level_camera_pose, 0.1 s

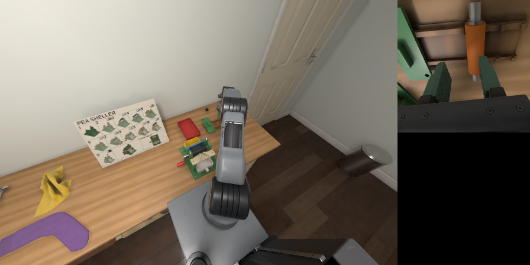R 177 670 707, -2 100 -1, 90 2 44, 44. Base. Camera 756, 0 78 63, 100 0 0
R544667427498600499590502544044 B500500500

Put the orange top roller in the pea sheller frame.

R549669429500600500593500536044
